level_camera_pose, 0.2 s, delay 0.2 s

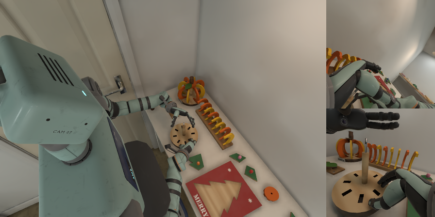R 35 901 422, -19 78 59, 90 -11 42, 42, tips 13 12 104, 18 66 105, 3 67 105. L 22 744 442, -2 2 -100, -100 0 2, 81, tips 17 10 104, 20 -89 104, 6 -90 105. Base. Camera 936, -8 80 59, 100 10 0
R509725355481578559590489542042t500500500i500500500m500500500 L506686360498502400400500502081t500500500i500500500m500500500 B500500500

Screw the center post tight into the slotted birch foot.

R509724355482579559590489542045t494497500m499499500 L509687366512513402401499488075t496491502i500506501m500503500
